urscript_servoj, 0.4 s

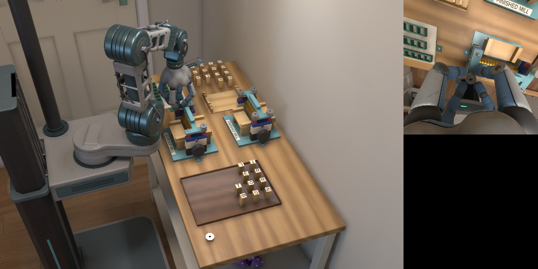R joints 21 -67 -14 135 0 58 167, 376 114 142, 0 0 -100, -50 -86 0, 32, tips 0 -26 157, 25 0 157, 0 26 157, -25 0 157. Torso joints 588. Base. Camera 52 -1112 1141, 24 70 -68, 95 -32 0
servoj([0.3602, -1.1778, -0.2369, 2.3616, -0.0015, 1.0179, 2.9187])
rq_move(204)
set_thumb([0.000, -0.026, 0.157])
set_index([0.025, 0.000, 0.157])
set_middle([0.000, 0.026, 0.157])
set_ring([-0.025, 0.000, 0.157])
set_torso([0.588])
set_base([0.000, 0.000, 0.0000])

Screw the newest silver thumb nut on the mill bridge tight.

servoj([0.4022, -1.2313, -0.2186, 2.3297, 0.0007, 1.0318, 2.2126])
rq_move(203)
set_thumb([0.000, -0.025, 0.157])
set_index([0.026, 0.000, 0.157])
set_ring([-0.026, 0.000, 0.158])
set_base([0.000, 0.000, -0.0001])
